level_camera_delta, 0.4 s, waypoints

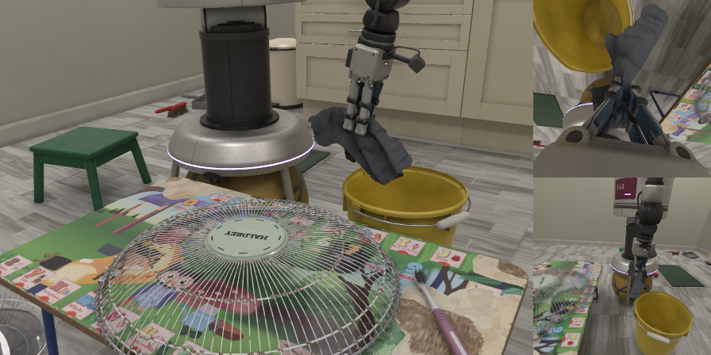R 175 283 965, -16 98 12, -60 -1 -80, 6. Camera 727, -1 38 92, 100 4 0

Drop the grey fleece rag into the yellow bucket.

R614545570493462485499
